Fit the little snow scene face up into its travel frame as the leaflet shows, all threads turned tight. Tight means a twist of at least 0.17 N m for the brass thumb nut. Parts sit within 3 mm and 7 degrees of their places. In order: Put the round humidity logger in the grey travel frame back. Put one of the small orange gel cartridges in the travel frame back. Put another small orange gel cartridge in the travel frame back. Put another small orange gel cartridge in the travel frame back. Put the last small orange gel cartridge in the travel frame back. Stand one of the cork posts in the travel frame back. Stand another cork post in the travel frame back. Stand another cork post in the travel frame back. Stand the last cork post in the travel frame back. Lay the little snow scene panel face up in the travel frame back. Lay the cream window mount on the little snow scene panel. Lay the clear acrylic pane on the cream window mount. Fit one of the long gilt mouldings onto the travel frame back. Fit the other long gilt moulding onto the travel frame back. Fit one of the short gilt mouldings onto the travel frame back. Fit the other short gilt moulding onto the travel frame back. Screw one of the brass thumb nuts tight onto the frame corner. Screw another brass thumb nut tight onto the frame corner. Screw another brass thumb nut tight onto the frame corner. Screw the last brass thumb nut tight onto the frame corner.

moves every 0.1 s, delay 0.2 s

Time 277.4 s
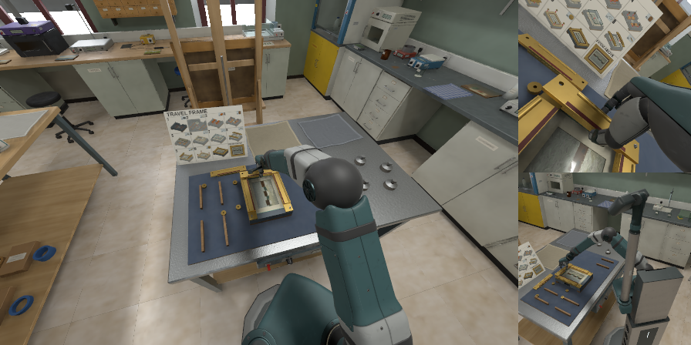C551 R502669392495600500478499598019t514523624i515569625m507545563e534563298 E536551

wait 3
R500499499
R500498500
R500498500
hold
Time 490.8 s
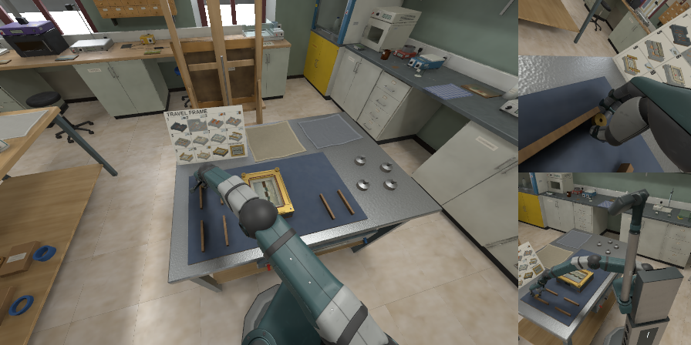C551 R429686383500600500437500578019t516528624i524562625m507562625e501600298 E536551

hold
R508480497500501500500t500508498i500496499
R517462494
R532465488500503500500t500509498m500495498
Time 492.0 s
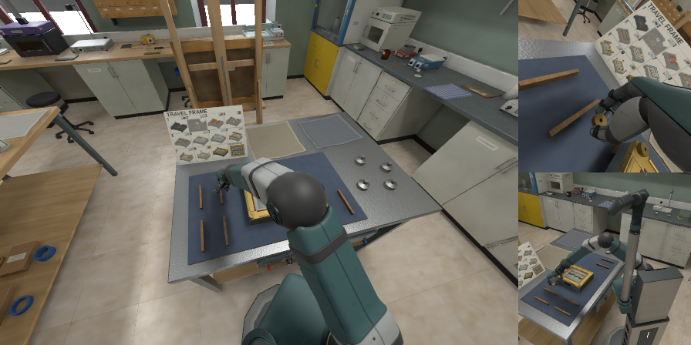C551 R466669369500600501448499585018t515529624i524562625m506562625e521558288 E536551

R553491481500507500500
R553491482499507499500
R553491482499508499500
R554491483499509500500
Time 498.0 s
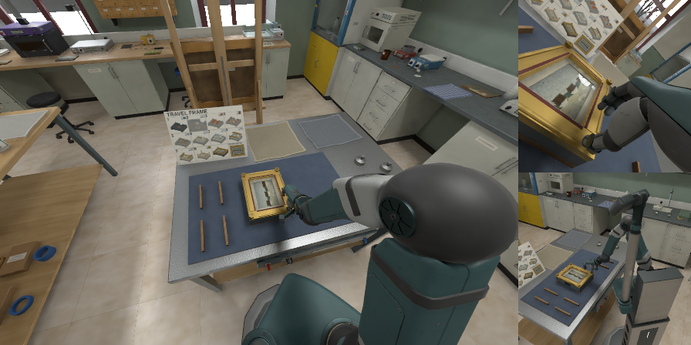C551 R533666351497598520486479597047t523512625i524574625m506574625e548541275 E536551

R513500502500503500500t497505500
R513501498500503500500t494503500
R511500493t491500500
R508500489500501499500t490496500
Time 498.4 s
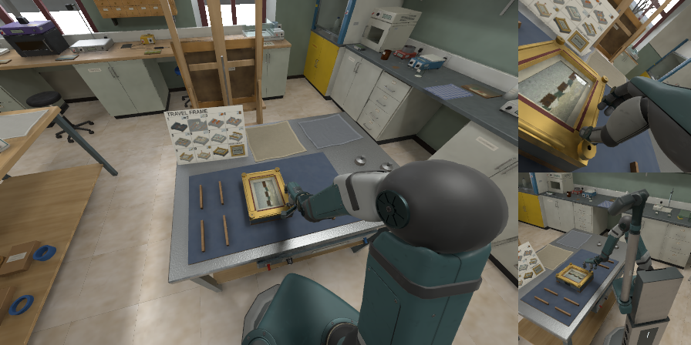C551 R537666353497598521490479597038t528521624i524574625m506574625e550541276 E536551

R503501486t488492501
R498502485499499500500t487489501
R493502487499498500500t489485502
R490502489500497499500t494481502
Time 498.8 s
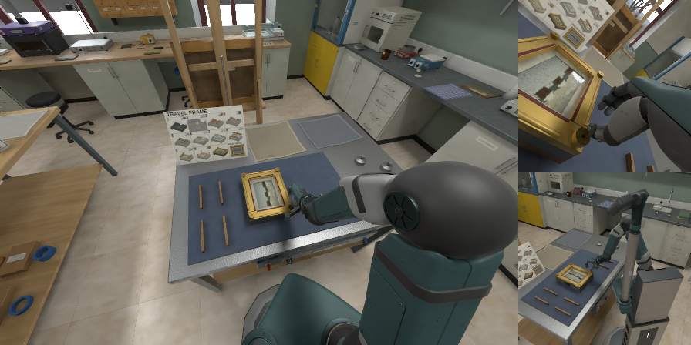C551 R539665349497598521491478597028t514531622i524574625m506574625e550540274 E536551

R487502495500496499500t501481502
R485503500499497500500t506485502
R487503505499498501500t509489502
R491504509t513494502
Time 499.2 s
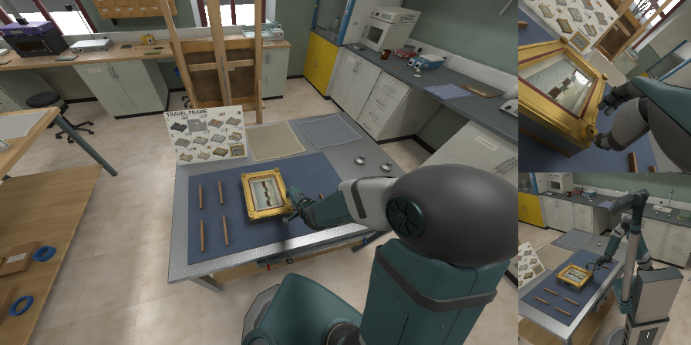C551 R534665347497598521486479597044t503515623i524574625m506574625e548539273 E536551

R495506511t515498502
R500506512t516504501
R504507511501502500500t515509501
R508507510502503501500t514515501
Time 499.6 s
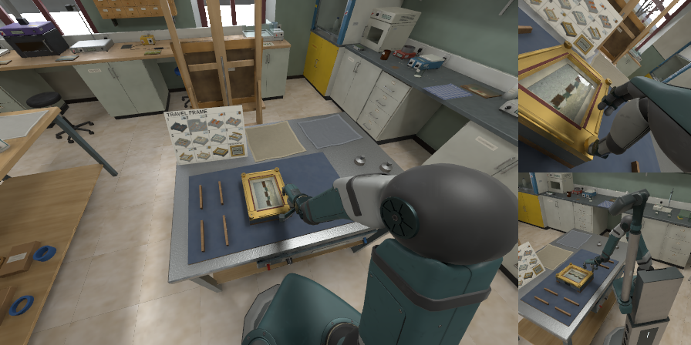C551 R533664351497598519486481597057t509503624i524574625m506574625e548540275 E536551

R510507506503503501500t512521500
R511507502503503501500t508525500
R509507498t504529499
R507507496503502500500t501530498
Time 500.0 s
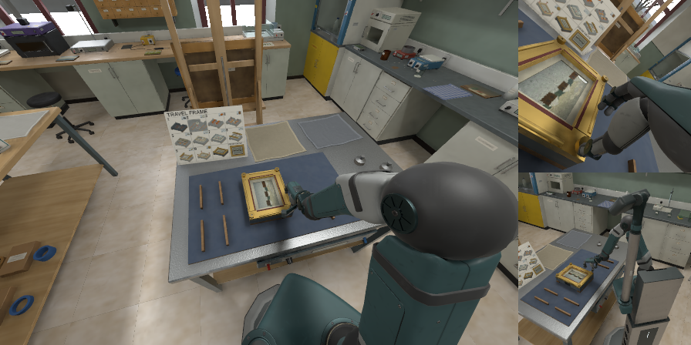C551 R537664352498598518489482598057t522502624i524574625m506574625e549540275 E536551

R504507494t499529497
R500506493503500500500t498528496
R495506495503498500500t496525496
R492505497503497500500t495521496
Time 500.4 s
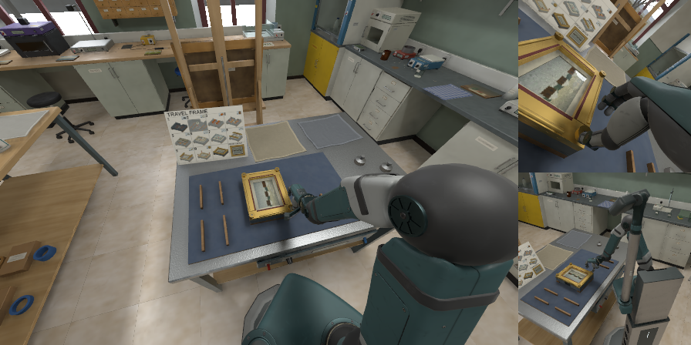C551 R538665348498598518491481598043t524516624i524574625m506574625e550539273 E536551

R492504496t495518496
R494504495502498500500
R499506496t499512497
R503507498502501500500t501508499
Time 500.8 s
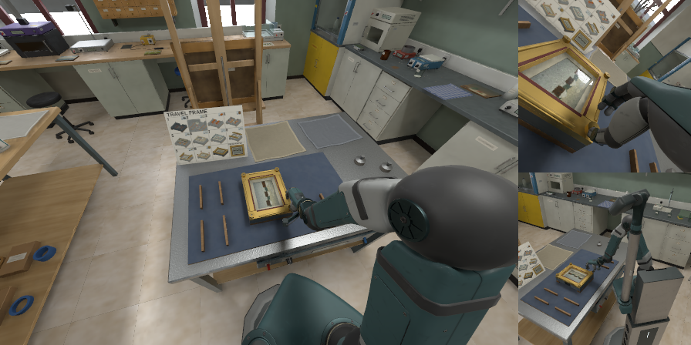C551 R535665344497598520488480597032t515527623i524574625m506574625e549539272 E536551

R504506500t501504500
Rt500500501
Rt499496501
Rt499493502
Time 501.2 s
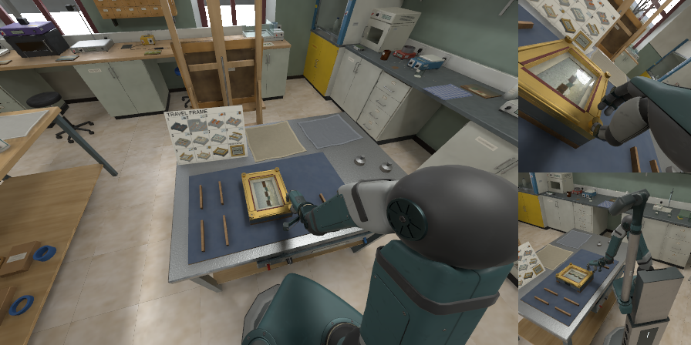C551 R536666343497598521488479597026t516533622i524574625m506574625e549539273 E536551

R500505502t498490502
R500500501t498488503
R500495501t498486503
R500492500t498487502
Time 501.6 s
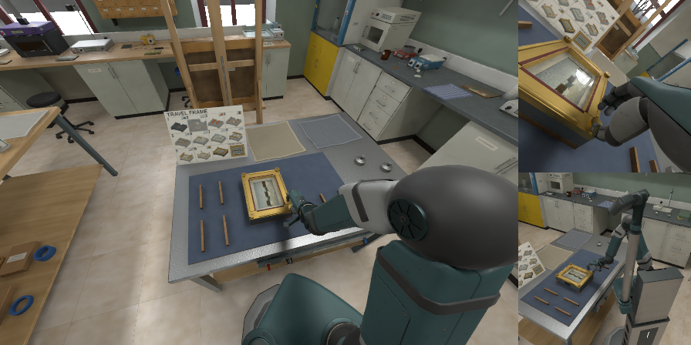C551 R536666343497598521488479597030t516529623i524574625m506574625e549539272 E536551

R500492499500500500500t500495500
Rt500500499
hold
R500504501
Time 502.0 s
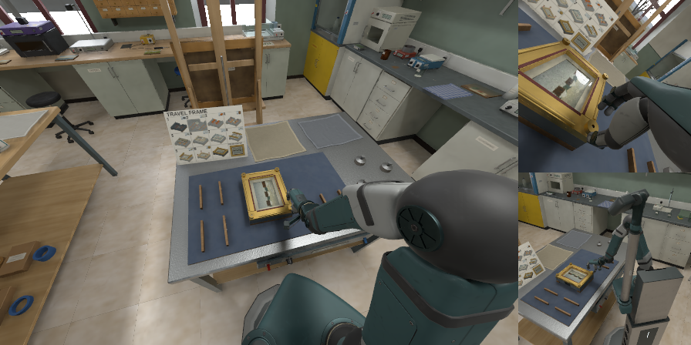C551 R536663343497598521488479597041t515518625i524574625m506574625e549537269 E536551

R500509500
R500511500
R500510500
hold
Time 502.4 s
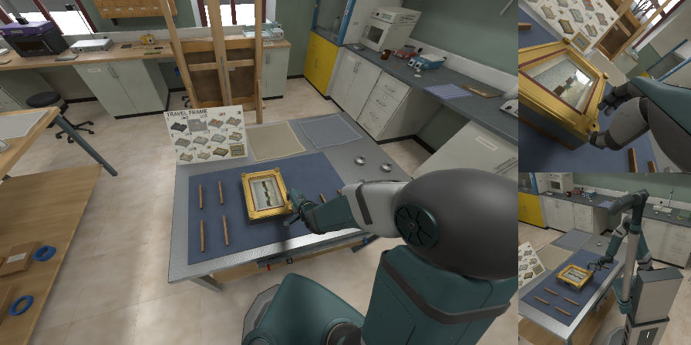C551 R536666343497598521488479597040t515519624i524574625m506574625e549539272 E536551

hold
hold
R499497503
R498495507
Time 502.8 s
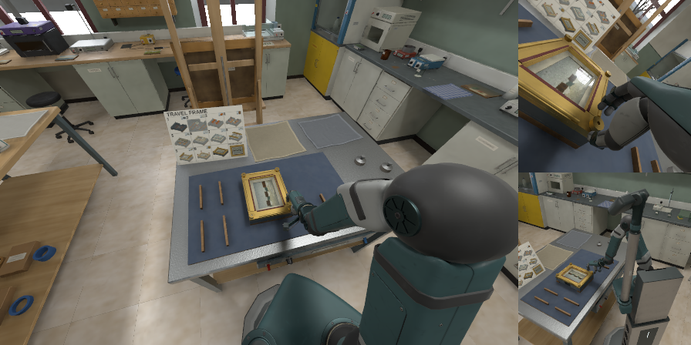C551 R536667343497598521488479597040t515519624i524574625m506574625e549540274 E536551

R494496508500498500500
R489498509500497500500
R489500511t501503500
R492500512500499500500t502506500
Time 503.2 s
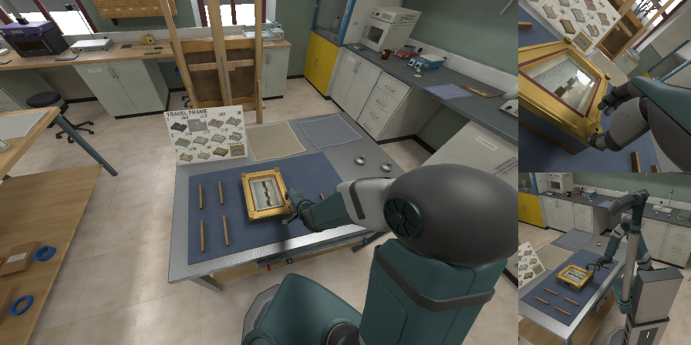C551 R533666346497598521486479597046t514514624i524574625m506574625e548539274 E536551

R497500514t501508500
R502500513t499510500
R507500511501502500500t496509500
R511500508500503500500t494507499
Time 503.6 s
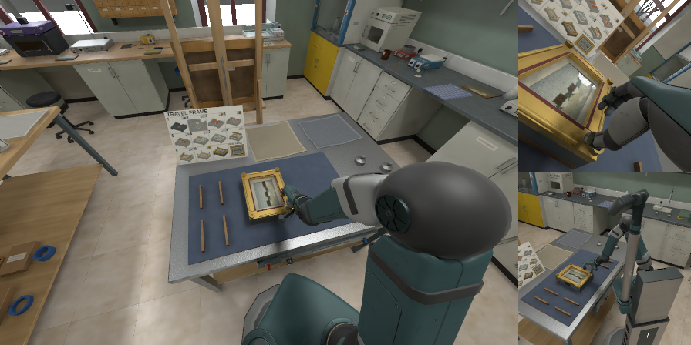C551 R533666351497598520486479597041t521519625i524574625m506574625e548541275 E536551

R513500503500503500500t491504499
R512500498500502500500t494500499
R510500493500502500500t499496500
R508500490t500494501
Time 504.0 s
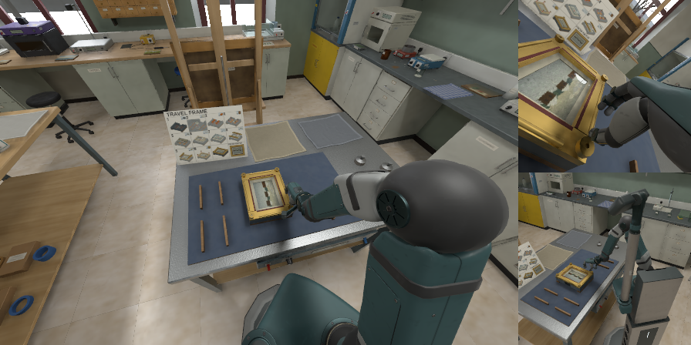C551 R537666352498598521490479597033t513526623i524574625m506574625e549541276 E536551

R504501488t501492501
R499501487500499500500t502490501
R493501488500498500500t503488502
R489502489500497500500t506487502
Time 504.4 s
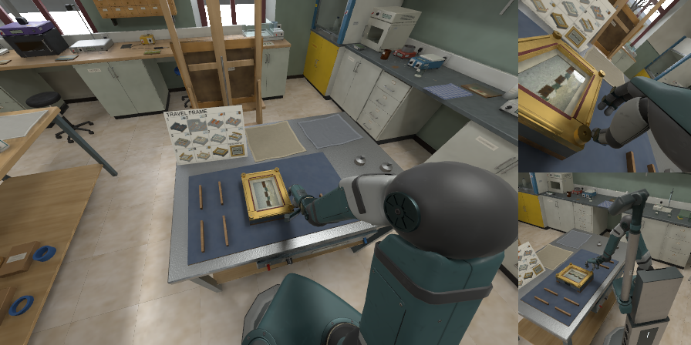C551 R538666348498598521490479597034t510526623i524574625m506574625e549540274 E536551

R490503490t509488502
R493504489500498500500t511490501
R499506492500500500500t508494501
R504505495t500503500
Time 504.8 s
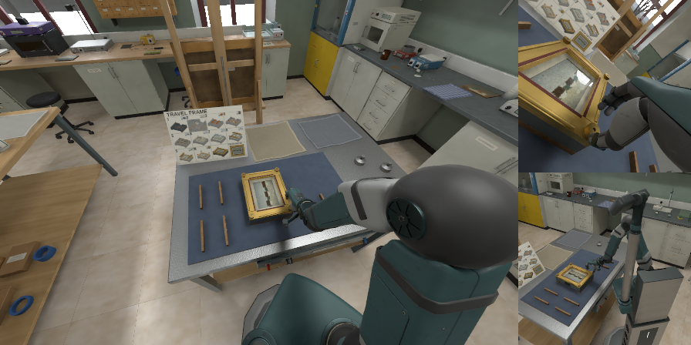C551 R535666343498598521486479597046t518513625i524574625m506574625e549539272 E536551

Rt497506500
R501502499
Rt498504500
hold
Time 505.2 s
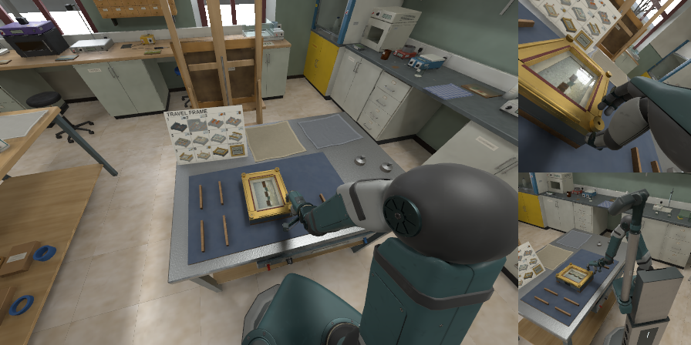C551 R536668342498598521487479597042t516518625i524574625m506574625e549540274 E536551

R500499501
R500496504500501501500
R499494507
R495496509500499500500
R490498510500497500500
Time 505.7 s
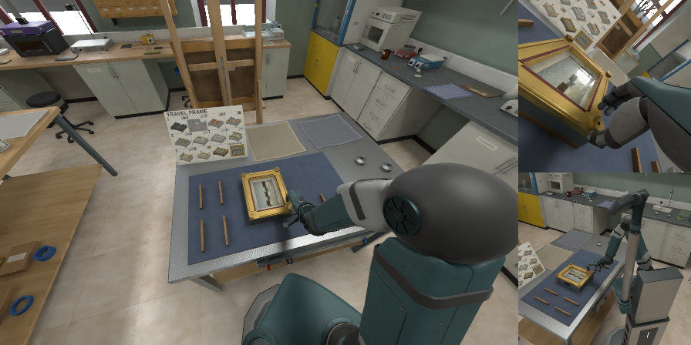C551 R536667344497598521488479597040t515519625i524574625m506574625e549539273 E536551

R489499511t501503499
R492500512t501506499
R497500513t500509499
R502500514t498510499
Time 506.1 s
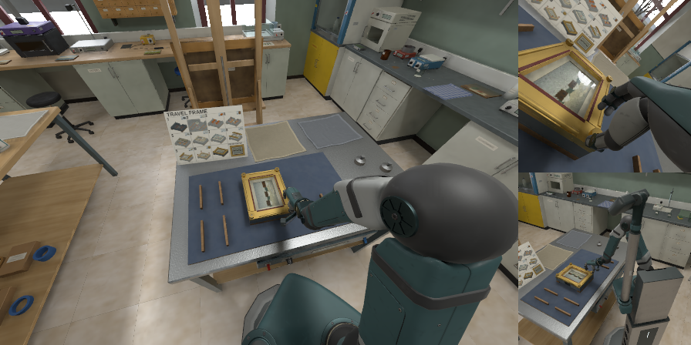C551 R533666348496598520486479597047t517512625i524574625m506574625e548540275 E536551

R507499512501501500500t496511499
R511500508500502500500t493508499
R513500503500503500500t491505499
R512500497500502500500t496499500
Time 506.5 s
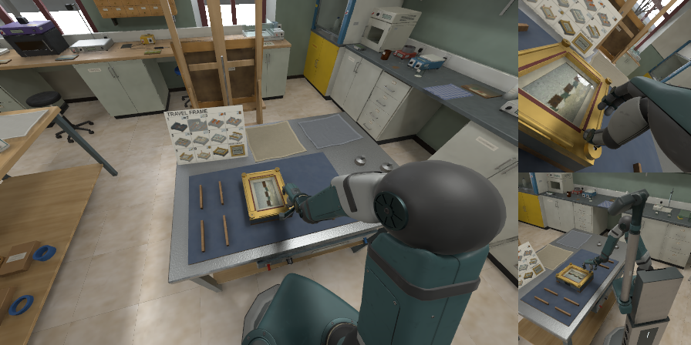C551 R534666352497598521488479597037t520523624i524574625m506574625e549541276 E536551

R509500493500502500500t500495501
R508500490t501493501
R504501488t501491501
R499501487500499500500t502489501
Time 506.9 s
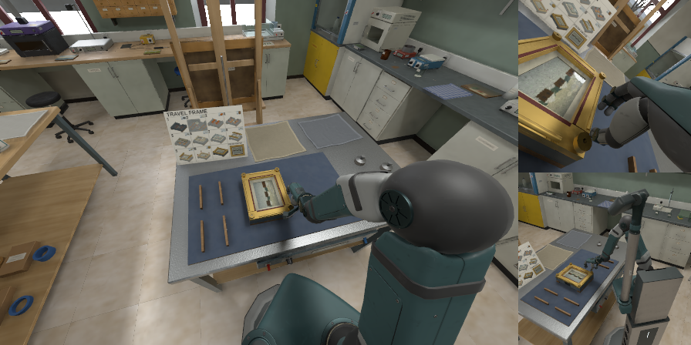C551 R538666351497598521491479597033t514527623i524574625m506574625e550540275 E536551

R493501488500498500500t503488501
R489502491500497500500t506488502
R486503496500497500500t508490502
R486504501499497500500t510492502
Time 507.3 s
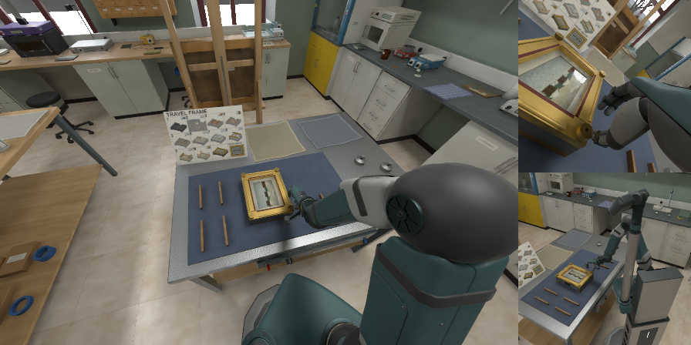C551 R537665347497598521489479597040t509520623i524574625m506574625e549539273 E536551

R488505506t511494501
R491505510500499501500t510496501
R496505512t510499501
R502502513501501500500t504503500
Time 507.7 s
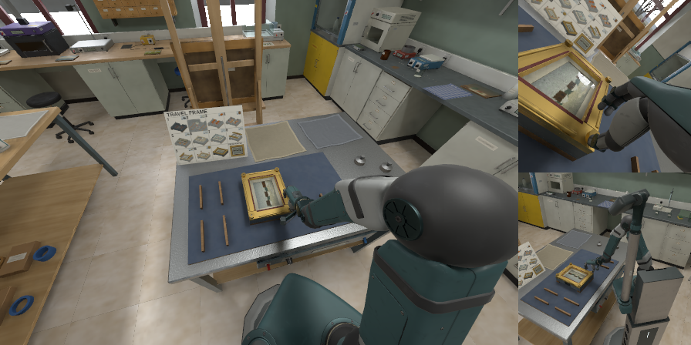C551 R533665348497598519486480597046t515513625i524574625m506574625e547540274 E536551

R507500510501502500500t500504500
R510500506501503500500t497505500
R512500503501503500500t495505500
R513500498500503500500t490504500
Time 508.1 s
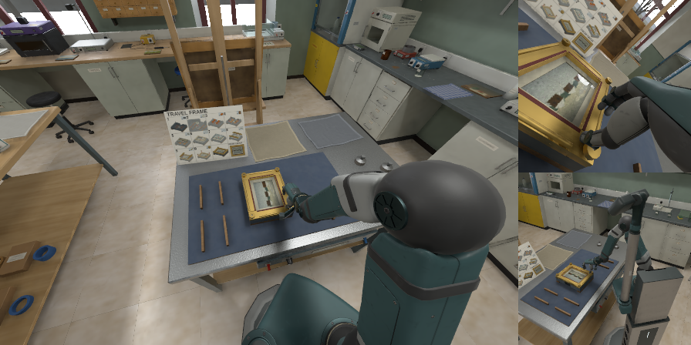C551 R534666352497598520488479597045t526515625i524574625m506574625e548541277 E536551

R512500493t487500500
R508500488500501499500t489496500
R503501486t489492500
R498502486500499500500t491489501
